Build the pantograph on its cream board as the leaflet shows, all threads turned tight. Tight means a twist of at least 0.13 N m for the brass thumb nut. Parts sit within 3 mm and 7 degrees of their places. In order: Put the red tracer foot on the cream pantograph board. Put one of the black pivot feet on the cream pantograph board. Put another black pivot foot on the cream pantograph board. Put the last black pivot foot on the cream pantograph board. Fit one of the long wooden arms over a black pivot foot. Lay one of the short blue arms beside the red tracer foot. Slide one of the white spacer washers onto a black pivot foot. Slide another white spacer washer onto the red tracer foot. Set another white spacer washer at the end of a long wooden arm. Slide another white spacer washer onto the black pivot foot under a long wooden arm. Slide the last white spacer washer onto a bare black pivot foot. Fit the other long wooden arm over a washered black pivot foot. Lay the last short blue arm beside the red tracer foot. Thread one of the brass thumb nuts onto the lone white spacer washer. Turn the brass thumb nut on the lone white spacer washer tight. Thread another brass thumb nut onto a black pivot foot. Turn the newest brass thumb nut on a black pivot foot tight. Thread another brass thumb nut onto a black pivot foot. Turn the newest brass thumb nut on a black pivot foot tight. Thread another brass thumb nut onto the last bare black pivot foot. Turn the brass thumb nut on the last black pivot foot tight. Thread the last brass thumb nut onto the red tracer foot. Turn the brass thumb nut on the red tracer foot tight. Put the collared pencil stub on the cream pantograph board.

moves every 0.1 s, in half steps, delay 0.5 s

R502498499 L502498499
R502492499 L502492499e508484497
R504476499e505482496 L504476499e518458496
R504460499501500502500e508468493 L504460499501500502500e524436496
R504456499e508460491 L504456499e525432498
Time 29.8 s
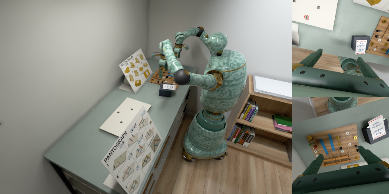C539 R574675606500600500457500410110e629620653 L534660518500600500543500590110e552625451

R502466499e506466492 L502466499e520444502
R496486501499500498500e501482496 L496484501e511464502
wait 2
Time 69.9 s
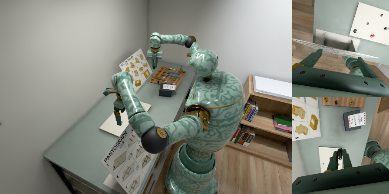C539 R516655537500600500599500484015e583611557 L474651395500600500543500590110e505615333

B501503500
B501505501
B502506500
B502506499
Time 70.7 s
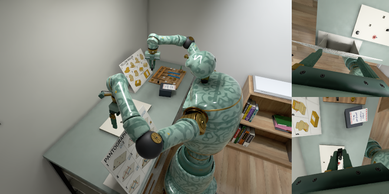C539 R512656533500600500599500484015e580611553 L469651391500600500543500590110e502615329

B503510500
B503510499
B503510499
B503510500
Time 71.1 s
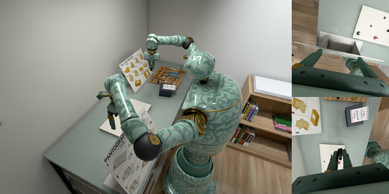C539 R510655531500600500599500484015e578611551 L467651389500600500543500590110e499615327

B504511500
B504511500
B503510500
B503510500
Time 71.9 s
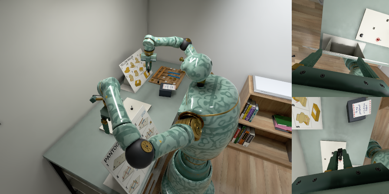C539 R503655524500600500599500484015e572611544 L461651382500600500543500590110e493615320

B502508499
B502507500
B502506500
B502505500
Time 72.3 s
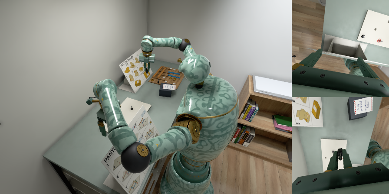C539 R501655521500600500599500484015e569611541 L458651379500600500543500590110e490615317

B501505500
B501504500
hold
B500501500
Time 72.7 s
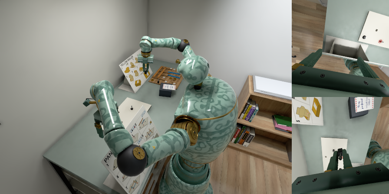C539 R499655519500600500599500484015e567611539 L456651377500600500543500590110e488615315

hold
hold
B501501500
B501502500
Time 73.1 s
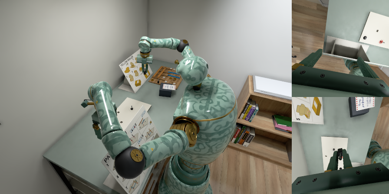C539 R497655517500600500599500484015e566611537 L455651376500600500543500590110e487615314

B501503500
B501503500
B501503500
B501504500
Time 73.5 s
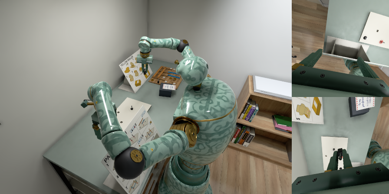C539 R497655517500600500599500484015e566611537 L455651375500600500543500590110e487615314

B501504500
B501505500
B502505500
B502505500
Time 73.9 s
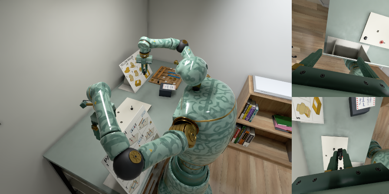C539 R496655516500600500599500484015e565611536 L454651375500600500543500590110e486615313

B502505500
B501505500
B501505499
B501505500
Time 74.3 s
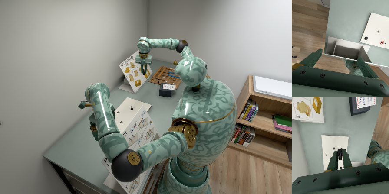C539 R495655515500600500599500484015e564611535 L453651373500600500543500590110e484615311

B502505500
B502505500
B502504500
B501504500
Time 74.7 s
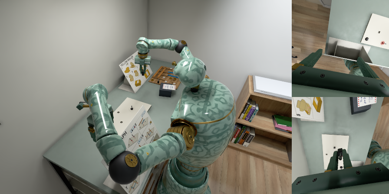C539 R494655513500600500599500484015e563611533 L451651372500600500543500590110e483615310

B500500500
hold
hold
hold
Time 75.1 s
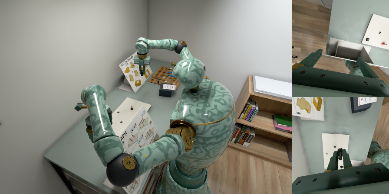C539 R492656512500600500599500484015e561611532 L449651370500600500543500590110e481615308

hold
hold
hold
hold
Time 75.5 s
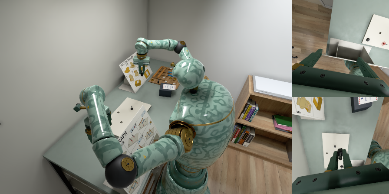C539 R492655512500600500599500484015e561611532 L449651370500600500543500590110e481615308

hold
hold
hold
hold
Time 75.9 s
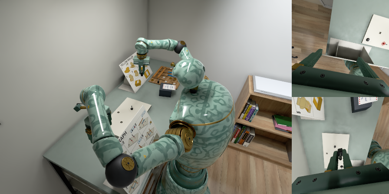C539 R492655512500600500599500484015e561611532 L449651370500600500543500590110e481615308

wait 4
B500499500
B499497500
B498495500
B498495500
B500500500
R495508491
R484520478500502500500
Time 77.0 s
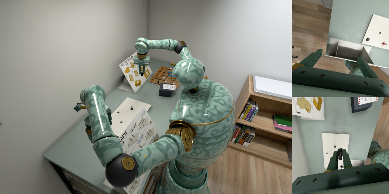C539 R492655512500600500599500484015e561611532 L449651370500600500543500590110e482615309

R472542461500506500500
R462566445500510500500
R451584430500512500500
R444594422500512500500
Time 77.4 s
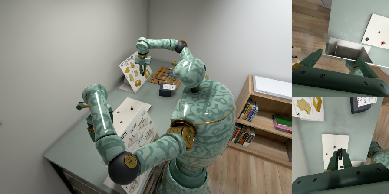C539 R493656513500600500599500484015e562612533 L451651371500600500543500590110e482615309

R443598420501512502500
R446598421499512503500
R446596423499512503500
R444596422498512501500
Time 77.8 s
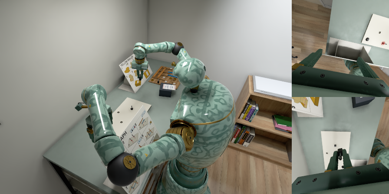C539 R487666503501600501598499479015e551617530 L450651371500600500543500590110e482615309

R444596422501512502500
R444598422501512502500
R446594423501512502500
R447590425499512503500
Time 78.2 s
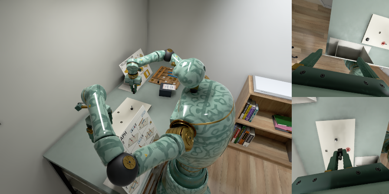C539 R475687487501600500596499471015e535629522 L450651371500600500543500590110e482615309

R456572439499510503500
R468550456501508502500
R482526477
R493510492
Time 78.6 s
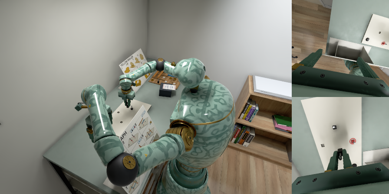C539 R463707470501600500593499462015e521642508 L450651371500600500543500590110e482615309

hold
hold
R500498500
R499500496
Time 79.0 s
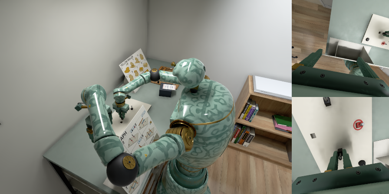C539 R455721459501600500590499456015e515650495 L450651371500600500543500590110e482615309

R497502497498498501500
R499506498
R500508500
R500512500
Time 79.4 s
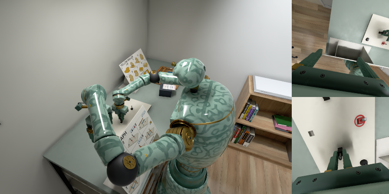C539 R455722458500600500590500456015e515651495 L450651371500600500543500590110e482615309

R499514498
R499512498
R501508497
R504504499
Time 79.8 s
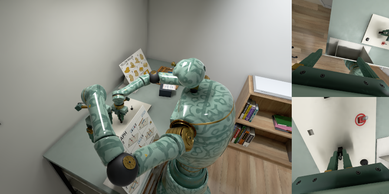C539 R454723458500600500590500457015e515652495 L450651371500600500543500590110e482615309

R504504501
R501502504
R499500503
R499500503
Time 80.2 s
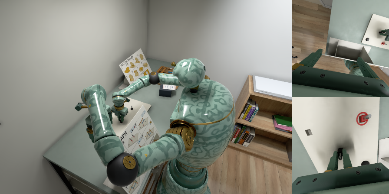C539 R454726458500600500590500457015e515653494 L450651371500600500543500590110e482615309

R500502500
R500506500
R502510499
R502510499
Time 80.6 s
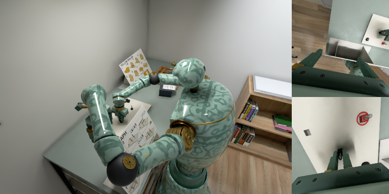C539 R454726458500600499590500457015e515654494 L450651371500600500543500590110e482615309

R500506500
R500502500
hold
hold
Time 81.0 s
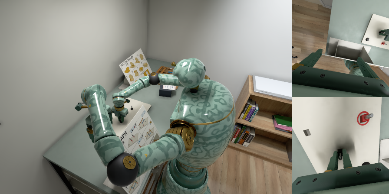C539 R454727458500600500590500457015e515654494 L450651371500600500543500590110e482615309

R501500502500500500515
hold
hold
R502500499
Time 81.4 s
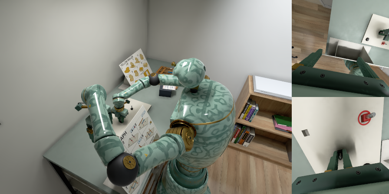C539 R454728458500600500590500457015e515655493 L450651371500600500543500590110e482615309

R502492499
R502476499
R503450503
R508426510
R519422532
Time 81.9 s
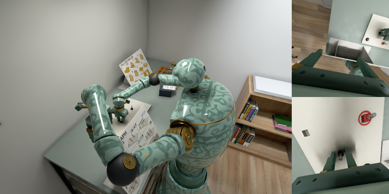C539 R454729458500600500590500457030e515655493 L450651371500600500543500590110e482615309

R535440560500498500500
R548464585
R558484601500498500500
R564496607500496500500
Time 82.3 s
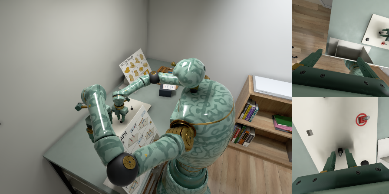C539 R455719459500600500590500457030e515649496 L450651371500600500543500590110e482615309

R564502607501496497500
R565502609501496497500
R563500612
R564500609500496500500
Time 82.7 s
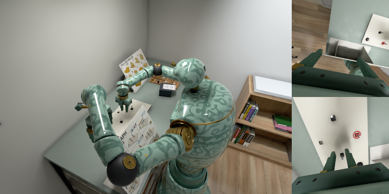C539 R463711475499600500591501458030e524643513 L450651371500600500543500590110e482615309

R564500607
R562500608499496498500
R561500606501496497500
R562500608e575490529
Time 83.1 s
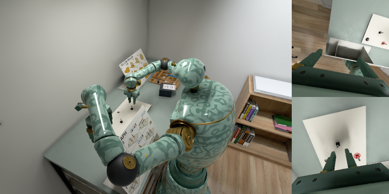C539 R476711497500600500592500461030e540641529 L450651371500600500543500590110e482615309

R564500607502498499500
R564498607500496500500
R561500606
R559498607500496500500
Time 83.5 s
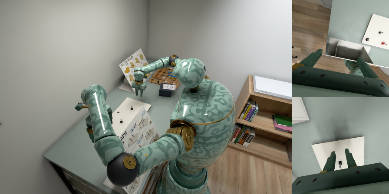C539 R489711520500600500593500463030e558641539 L450651371500600500543500590110e482615309

R562500608502496499500
R564502607
R561504606502498499500
R562508608502496499500
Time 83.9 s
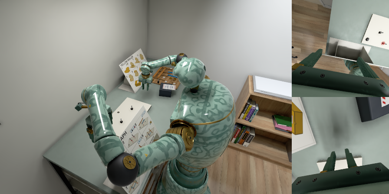C539 R503711543500600500594500465030e574640544 L450651371500600500543500590110e482615309

R562514608502496499500
R561516604500496500500
R557516599
R547512581502498499500
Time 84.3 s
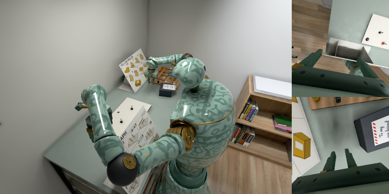C539 R515711565500600500595500468030e584641545 L450651371500600500543500590110e482615309

R531508555
R517504532502498499500
hold
hold
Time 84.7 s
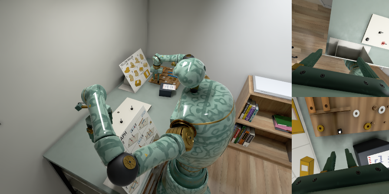C539 R528714587500600499595499470030e585644545 L450651371500600500543500590110e482615309

hold
R500498500
R500502500
R500508500500502500500
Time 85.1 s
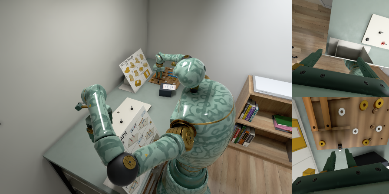C539 R533716595501600500596499471030e582645545 L450651371500600500543500590110e482615309

R500518500500504500500
R500530500502504499500
R499540498502504499500
R499542498e490510497
R500534500501502502500
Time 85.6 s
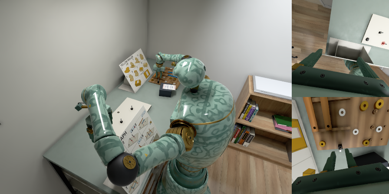C539 R533716595501600500596499471030e582645545 L450651371500600500543500590110e482615309

R500524500
R502514499
hold
hold
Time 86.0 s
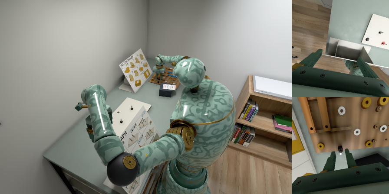C539 R533723595501600501595499468030e580648545 L450651371500600500543500590110e482615309

R499498498500500500470
hold
hold
hold
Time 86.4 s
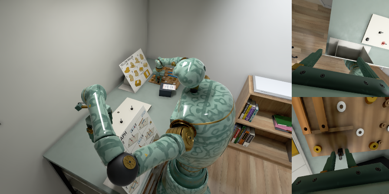C539 R533728595501600501595500468030e580650544 L450651371500600500543500590110e482615309

hold
hold
R499484496
R492466490
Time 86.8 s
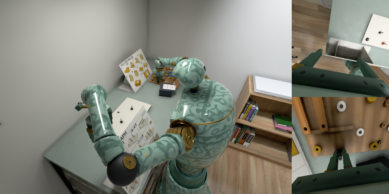C539 R533728595501600501595500468015e580649544 L450651371500600500543500590110e482615309

R476450468
R459446446500502500500
R441460425
R429480410497502499500
R425494403498504501500
R424498401
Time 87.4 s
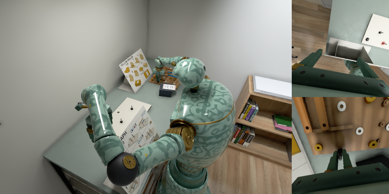C539 R531723594501600501595500468015e582646545 L450651371500600500543500590110e482615309

R427500402500502500500
R424500401500502500500
R423500404498504501500
R425500405e431492483
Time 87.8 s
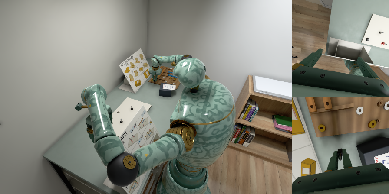C539 R518717577501600501594500466015e580643545 L450651371500600500543500590110e482615309

R424498401498502501500e432494479
R425498403500502500500e428500474
R425500405500504500500
R424500406
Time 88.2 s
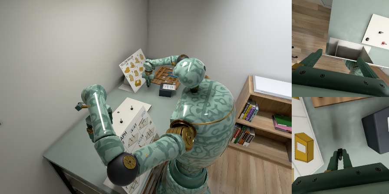C539 R502717557500600502593500464015e569643543 L450651371500600500543500590110e482615309

R425498405501502502500
R425498403501502502500
R425502403498504501500
R425506403498504501500
